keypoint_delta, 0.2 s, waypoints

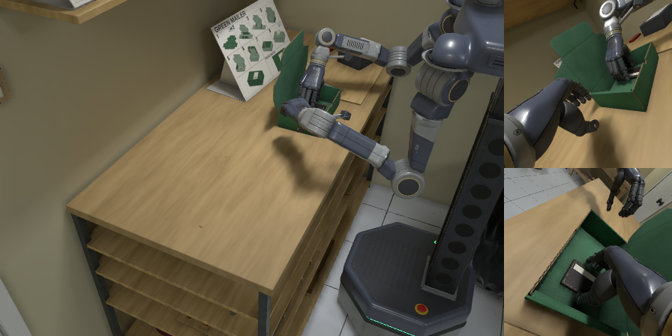R 232 915 1487, 0 100 -1, -41 -1 -91, 70, tips 16 5 125, 21 93 128, 4 87 126, -12 87 122, -28 93 108. L 147 848 1270, -15 87 48, 26 50 -83, 45, tips 15 -17 124, 21 -77 125, 4 -77 125, -13 -78 121, -28 -80 109. Base. Camera 1762, 0 64 77, 100 0 0

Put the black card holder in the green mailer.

R499451497502499506498499496t500495500i500502499m500506500r500507500l500502499 L500500500498498503501502496t500499499i500499500m500500500r500500500l500500500 B500499500
